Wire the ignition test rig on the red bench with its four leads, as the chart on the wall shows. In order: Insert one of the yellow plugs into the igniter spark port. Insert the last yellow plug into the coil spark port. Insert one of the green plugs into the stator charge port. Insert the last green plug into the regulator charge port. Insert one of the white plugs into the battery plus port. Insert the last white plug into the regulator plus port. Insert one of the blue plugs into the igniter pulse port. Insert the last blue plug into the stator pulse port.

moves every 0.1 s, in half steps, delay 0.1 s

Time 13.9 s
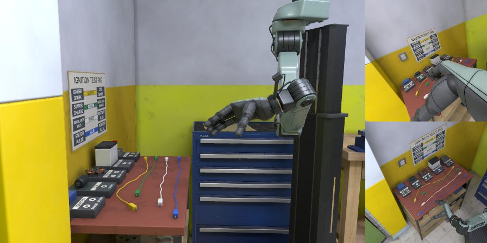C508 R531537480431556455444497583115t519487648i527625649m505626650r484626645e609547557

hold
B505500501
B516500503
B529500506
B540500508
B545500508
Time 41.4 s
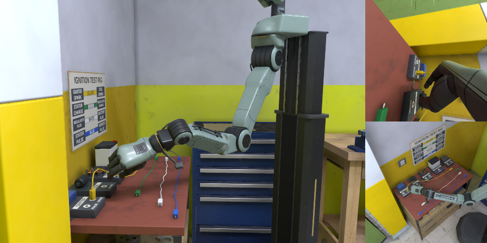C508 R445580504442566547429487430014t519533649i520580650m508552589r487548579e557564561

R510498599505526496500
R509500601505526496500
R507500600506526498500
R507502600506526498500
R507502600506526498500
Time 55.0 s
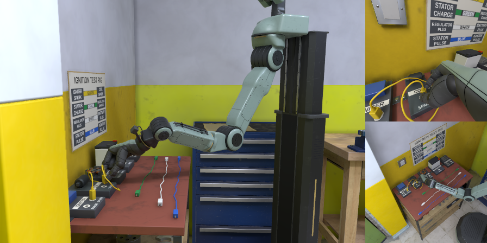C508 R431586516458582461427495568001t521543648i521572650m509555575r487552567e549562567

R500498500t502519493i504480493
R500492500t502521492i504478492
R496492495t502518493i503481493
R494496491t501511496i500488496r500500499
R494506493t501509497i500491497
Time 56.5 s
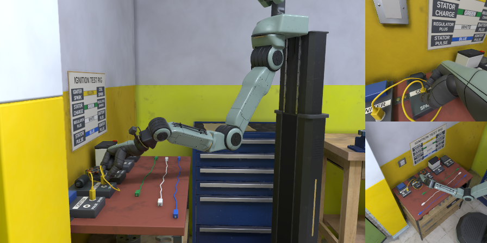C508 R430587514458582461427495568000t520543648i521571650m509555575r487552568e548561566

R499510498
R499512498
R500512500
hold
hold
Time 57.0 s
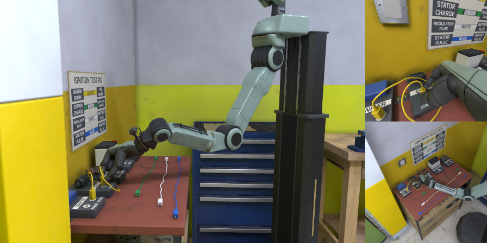C508 R430587514458582461427495568000t521543648i523571650m509555575r487552568e548561566

hold
R502510501499500502500
R505512503495500505500
R505514505494500508500
R505514503494500508500
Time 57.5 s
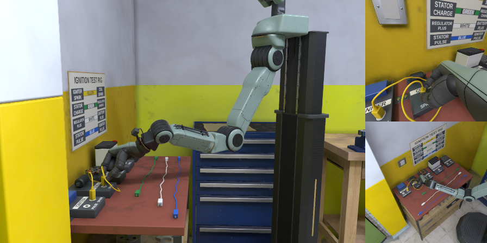C508 R430588514454579458427494568000t521543648i523571650m509555575r487552568e550563568

R502512501497500505500
hold
hold
R500518500t502525490i503475490
R500526500t502526489i503475489
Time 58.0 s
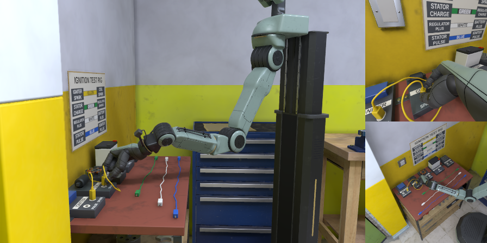C508 R430588515452576457427493568000t521544648i522571650m509555575r487552568e552565569

R502532499
R502540499501500496500t502525490i505474489
R501544498
R501544498
hold
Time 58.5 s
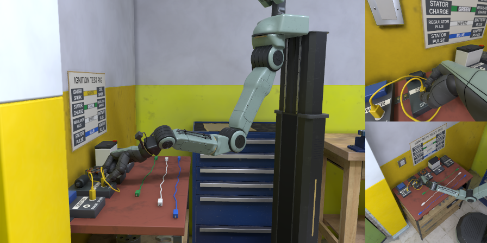C508 R431590515451575456428492568000t525545648i525572650m509555575r487552568e552565569

hold
R501540496502500493500
hold
R501536498
R499520498
R499504498
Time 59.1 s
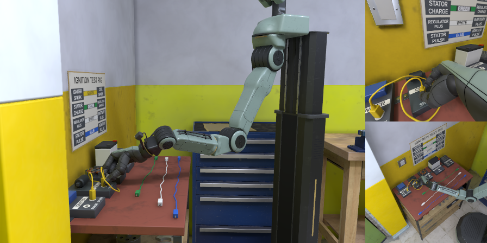C508 R431590515451576456428493569000t525545648i525572650m509555575r487552568e552565569

R499500498
R500498500
R500498500
hold
R502498499
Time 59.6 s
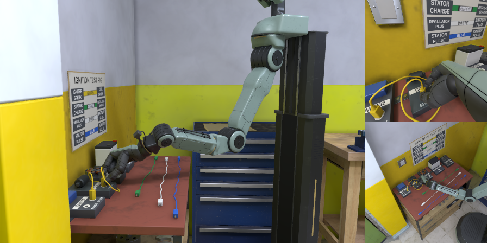C508 R430590515453577457427494569000t523544648i524572650m509555575r487552568e552564569

hold
Rt500519493i501479492
R502502499t500507498i500493498
R502506499t500499500i501500500
Ri501501500
R500506500t500499500
Rt500499500i500500499
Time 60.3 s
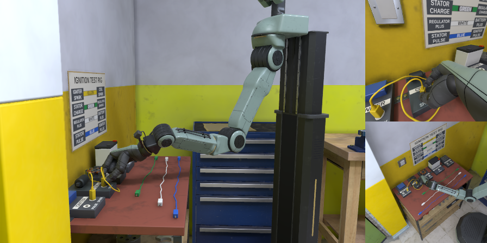C508 R431590515453577457427494568003t524543648i524575651m509555575r487552568e552564569

R501500502t500497500i500502500
R508488506t498491500i498506500m500499504r500498503
R516474512t497491500i497506500m500499507r500497507
R524462520498496501500i497503500m499500507r500497508
R532456525496488501500i498500500m499500507r500499507
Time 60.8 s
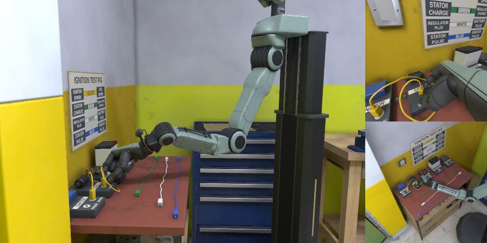C508 R433586517453577457427494568014t521534648i522580650m509553580r487549573e554566571

R538456525496480499500t499500501m500500503r500499505
R542460524494472500500m500500503r500500503
R547468527492468500500m500500503r500500502
R552476525492466500500t499500500
R555490526492466500500m500500502
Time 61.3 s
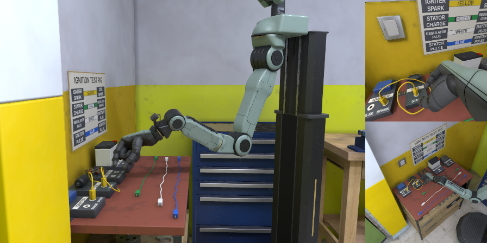C508 R445576523465574443413497549014t520533649i521580650m508553587r487549579e564573583

R554506525492468500500m500500502
R548526518492468500500m500499502
R538542508492466500500
R524554496492468500500
R511558487491470498500
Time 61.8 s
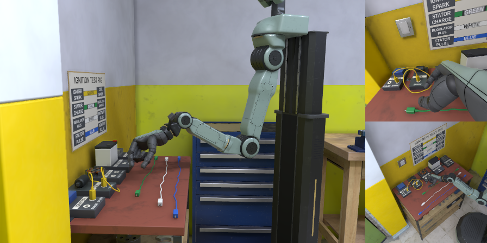C508 R459581527485570430402499520014t519533649i521580650m508552589r487549580e574577592

R504552484494478500500
R500538485496488501500
R501522489
hold
hold
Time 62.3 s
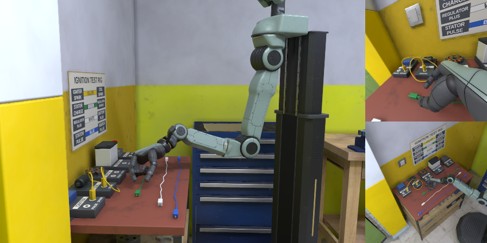C508 R460591523495567426400499506014t519533649i521580650m508552590r487549580e574577592

hold
R497508480
R494514462
R493518458500498500500
R494520462
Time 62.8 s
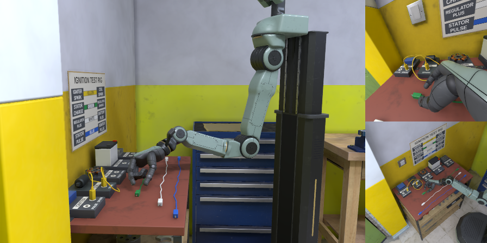C508 R459594516496567426400500505014t519533649i521580650m508552589r487549580e572576590

R496522472
R499520482
R500514492
R499508498500500500500
hold
